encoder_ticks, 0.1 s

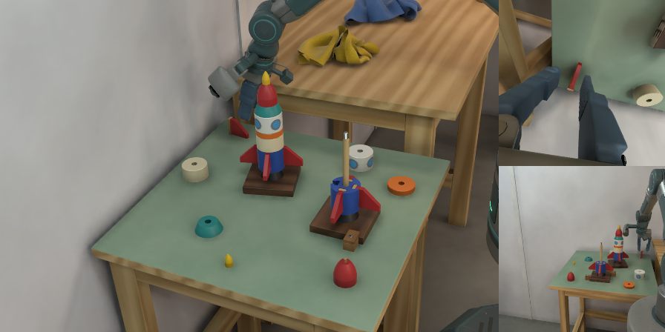R joints -4 45 82 -6 35 16, 746 37 77, 31 -4 -95, 12 99 0, 37. Torso joints 80. Base. Camera 151 1320 823, 36 -77 -54, -92 -38 -7
2000,2556,2982,1976,2450,2226,37,80,0,0,2048

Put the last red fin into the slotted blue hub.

1988,2544,3002,1909,2430,2363,37,80,0,0,2048
